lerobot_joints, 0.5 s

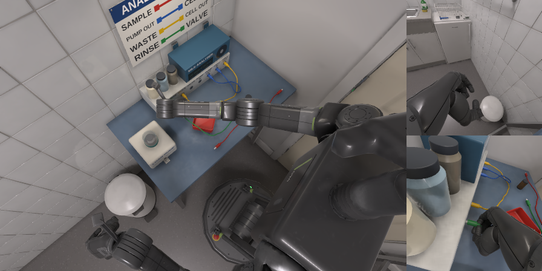R joints 53 -2 -50 45 8 -98 149, 591 -118 22, 38 8 -92, -28 -94 -20, 0, tips 16 53 95, 20 47 108, 7 45 63, -10 43 56, -22 42 51. L joints 10 23 14 131 7 -105 83, 420 383 199, 53 -28 -80, -25 -95 17, 9, tips 18 -30 107, 17 -65 108, 6 -44 74, -10 -40 66, -21 -39 60. Torso joints 370. Base. Camera 180 211 958, 22 -30 -93, -79 -61 1
{"right_j1.pos": 53.4, "right_j2.pos": -2.1, "right_j3.pos": -50.2, "right_j4.pos": 45.4, "right_j5.pos": 7.5, "right_j6.pos": -97.9, "right_j7.pos": 148.8, "right_grip.pos": 0, "right_thumb_x.pos": 16.4, "right_thumb_y.pos": 52.9, "right_thumb_z.pos": 95.4, "right_index_x.pos": 19.6, "right_index_y.pos": 47.4, "right_index_z.pos": 107.8, "right_middle_x.pos": 6.6, "right_middle_y.pos": 45.4, "right_middle_z.pos": 62.6, "right_ring_x.pos": -10.2, "right_ring_y.pos": 42.7, "right_ring_z.pos": 55.8, "right_little_x.pos": -21.7, "right_little_y.pos": 41.8, "right_little_z.pos": 51.2, "left_j1.pos": 9.6, "left_j2.pos": 23.2, "left_j3.pos": 13.9, "left_j4.pos": 130.7, "left_j5.pos": 6.5, "left_j6.pos": -105.0, "left_j7.pos": 83.4, "left_grip.pos": 10, "left_thumb_x.pos": 17.6, "left_thumb_y.pos": -29.7, "left_thumb_z.pos": 106.6, "left_index_x.pos": 17.5, "left_index_y.pos": -64.8, "left_index_z.pos": 108.0, "left_middle_x.pos": 6.3, "left_middle_y.pos": -43.5, "left_middle_z.pos": 74.5, "left_ring_x.pos": -9.7, "left_ring_y.pos": -40.3, "left_ring_z.pos": 65.8, "left_little_x.pos": -21.4, "left_little_y.pos": -39.1, "left_little_z.pos": 59.6, "t1.pos": 369.8, "forward.pos": 0.0, "left.pos": 0.0, "turn_left.pos": 0.0}

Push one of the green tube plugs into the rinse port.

{"right_j1.pos": 57.8, "right_j2.pos": -3.3, "right_j3.pos": -53.8, "right_j4.pos": 38.6, "right_j5.pos": 11.8, "right_j6.pos": -94.3, "right_j7.pos": 148.5, "right_grip.pos": 0, "right_thumb_x.pos": 20.6, "right_thumb_y.pos": 59.4, "right_thumb_z.pos": 95.0, "right_index_x.pos": 24.2, "right_index_y.pos": 30.1, "right_index_z.pos": 90.0, "right_middle_x.pos": 6.6, "right_middle_y.pos": 45.0, "right_middle_z.pos": 62.4, "right_ring_x.pos": -10.6, "right_ring_y.pos": 42.6, "right_ring_z.pos": 55.8, "right_little_x.pos": -21.3, "right_little_y.pos": 41.0, "right_little_z.pos": 51.3, "left_j1.pos": 10.0, "left_j2.pos": 23.2, "left_j3.pos": 13.5, "left_j4.pos": 130.2, "left_j5.pos": 6.3, "left_j6.pos": -105.0, "left_j7.pos": 83.4, "left_grip.pos": 10, "left_thumb_x.pos": 17.3, "left_thumb_y.pos": -29.1, "left_thumb_z.pos": 106.4, "left_index_x.pos": 17.5, "left_index_y.pos": -64.4, "left_index_z.pos": 108.0, "left_middle_x.pos": 6.2, "left_middle_y.pos": -43.7, "left_middle_z.pos": 74.7, "left_ring_x.pos": -9.7, "left_ring_y.pos": -41.0, "left_ring_z.pos": 65.8, "left_little_x.pos": -20.8, "left_little_y.pos": -39.1, "left_little_z.pos": 59.0, "t1.pos": 369.6, "forward.pos": -0.3, "left.pos": 0.1, "turn_left.pos": 0.0}
